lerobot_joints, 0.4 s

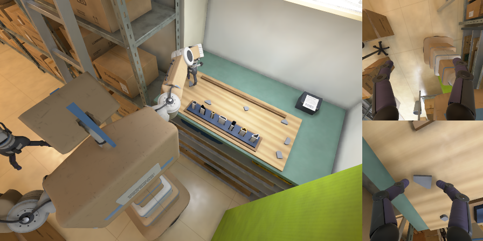R joints 106 53 138 46 45 45 -9, 285 -722 49, 0 0 -100, -97 26 0, 59, tips 0 -38 146, 0 38 147. L joints 133 39 -104 122 -84 34 -99, 318 258 255, 0 0 -100, 0 -100 0, 126, tips 0 75 146, 0 -74 147. Torso joints 541. Base. Camera -322 -18 979, 38 -37 -85, -70 -71 0
{"right_j1.pos": 105.7, "right_j2.pos": 53.0, "right_j3.pos": 137.9, "right_j4.pos": 45.7, "right_j5.pos": 44.7, "right_j6.pos": 44.8, "right_j7.pos": -9.0, "right_grip.pos": 47, "right_thumb_x.pos": 0.0, "right_thumb_y.pos": -37.8, "right_thumb_z.pos": 145.8, "right_index_x.pos": 0.0, "right_index_y.pos": 37.7, "right_index_z.pos": 146.5, "left_j1.pos": 132.6, "left_j2.pos": 39.0, "left_j3.pos": -104.5, "left_j4.pos": 122.1, "left_j5.pos": -83.8, "left_j6.pos": 33.8, "left_j7.pos": -99.2, "left_grip.pos": 100, "left_thumb_x.pos": 0.0, "left_thumb_y.pos": 74.6, "left_thumb_z.pos": 146.0, "left_index_x.pos": 0.0, "left_index_y.pos": -74.0, "left_index_z.pos": 146.6, "t1.pos": 541.0, "forward.pos": 0.0, "left.pos": 0.0, "turn_left.pos": 0.0}

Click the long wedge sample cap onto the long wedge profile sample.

{"right_j1.pos": 105.1, "right_j2.pos": 53.0, "right_j3.pos": 138.2, "right_j4.pos": 45.7, "right_j5.pos": 44.6, "right_j6.pos": 44.4, "right_j7.pos": -9.0, "right_grip.pos": 47, "right_thumb_x.pos": 0.0, "right_thumb_y.pos": -38.6, "right_thumb_z.pos": 145.7, "right_index_x.pos": 0.0, "right_index_y.pos": 37.8, "right_index_z.pos": 146.5, "left_j1.pos": 132.6, "left_j2.pos": 39.0, "left_j3.pos": -104.5, "left_j4.pos": 122.1, "left_j5.pos": -83.8, "left_j6.pos": 33.8, "left_j7.pos": -99.2, "left_grip.pos": 100, "left_thumb_x.pos": 0.0, "left_thumb_y.pos": 74.6, "left_thumb_z.pos": 146.0, "left_index_x.pos": 0.0, "left_index_y.pos": -74.0, "left_index_z.pos": 146.6, "t1.pos": 541.0, "forward.pos": 0.0, "left.pos": 0.0, "turn_left.pos": 0.0}
